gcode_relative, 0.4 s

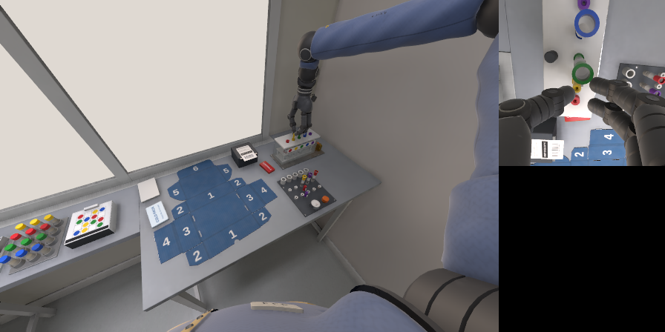R 828 -358 201, -4 -1 -100, -94 -35 4, 17, tips 0 -20 176, 15 19 177, -15 19 178. Base. Camera 140 -17 668, 70 -10 -71, -14 -99 0

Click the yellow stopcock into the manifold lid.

G91 G1 X-8.9 Y-3.8 Z-13.3 A0.1 B-1.8 C-1.0 S17.2
